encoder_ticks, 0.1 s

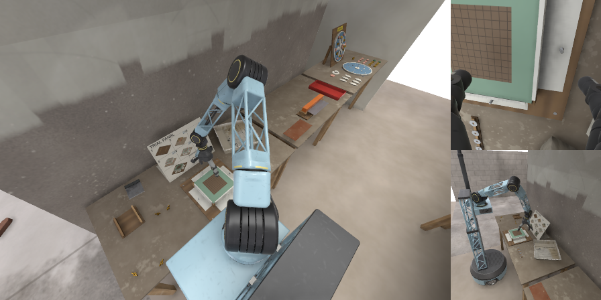R joints 47 63 31 110 -59 39 25, 559 -214 108, -19 1 -98, 98 1 -19, 143, tips 0 -85 176, 30 124 158, 0 82 178, -30 124 157. Torso joints 785. Base. Head -43 50. Camera -4 151 1082, 47 -44 -77, -68 -73 0
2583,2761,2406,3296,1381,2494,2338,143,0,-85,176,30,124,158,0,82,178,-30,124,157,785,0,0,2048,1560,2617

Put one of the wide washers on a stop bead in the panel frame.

2649,2739,2392,3334,1342,2452,2313,126,0,-77,176,30,125,157,0,71,178,-30,124,156,784,0,0,2048,1561,2617
